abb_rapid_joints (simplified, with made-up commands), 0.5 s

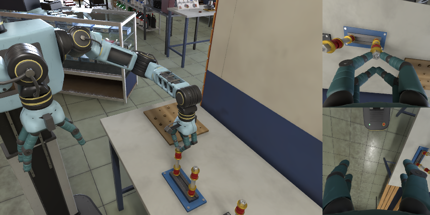R joints 100 20 -83 99 101 -99 -9, 412 -7 392, 0 0 -100, 0 100 0, 112, tips 19 -66 131, 19 66 131, -19 66 131, -19 -66 131. L joints 29 59 -28 90 63 -94 8, 470 420 183, 0 1 -100, -99 11 0, 12, tips 19 14 130, 19 -14 131, -19 -6 128, -19 5 128. Torso joints 887. Base. Camera 883 -94 802, -60 57 -57, 67 74 3
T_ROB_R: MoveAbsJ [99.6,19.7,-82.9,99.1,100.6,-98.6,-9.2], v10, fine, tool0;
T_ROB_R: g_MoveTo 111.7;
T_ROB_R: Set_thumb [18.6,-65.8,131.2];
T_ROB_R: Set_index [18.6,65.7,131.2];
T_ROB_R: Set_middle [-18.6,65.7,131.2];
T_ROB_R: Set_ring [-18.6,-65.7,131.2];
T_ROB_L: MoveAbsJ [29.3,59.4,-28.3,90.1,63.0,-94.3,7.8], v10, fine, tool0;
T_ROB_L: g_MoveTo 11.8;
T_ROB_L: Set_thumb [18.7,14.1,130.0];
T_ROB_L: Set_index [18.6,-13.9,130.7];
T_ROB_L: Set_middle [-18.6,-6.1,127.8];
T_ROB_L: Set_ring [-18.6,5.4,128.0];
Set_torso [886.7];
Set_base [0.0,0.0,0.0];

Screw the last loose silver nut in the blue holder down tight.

T_ROB_R: MoveAbsJ [99.6,19.8,-82.9,99.3,100.6,-98.6,-9.1], v10, fine, tool0;
T_ROB_L: MoveAbsJ [37.7,58.5,-38.1,87.5,65.0,-92.8,-67.5], v80, fine, tool0;
T_ROB_L: g_MoveTo 0.0;
T_ROB_L: Set_thumb [18.7,3.1,126.0];
T_ROB_L: Set_index [18.6,3.5,123.6];
T_ROB_L: Set_middle [-18.6,2.9,123.8];
T_ROB_L: Set_ring [-18.6,-3.6,123.0];
